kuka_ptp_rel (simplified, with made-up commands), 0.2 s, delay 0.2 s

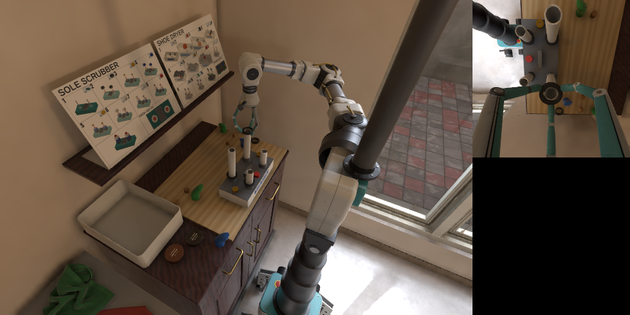R joints 85 71 -72 109 -88 103 -112, 434 -323 272, 1 0 -100, 87 -50 1, 45, tips 0 -29 198, 24 15 199, -25 14 199. Torso joints 497. Base. Camera 44 551 1019, 33 -64 -69, -89 -46 0

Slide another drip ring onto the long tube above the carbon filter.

PTP_REL {A1 -2.94, A2 0.61, A3 -1.10, A4 0.57, A5 -2.01, A6 -3.43, A7 -0.31}
GRIP(29.8)
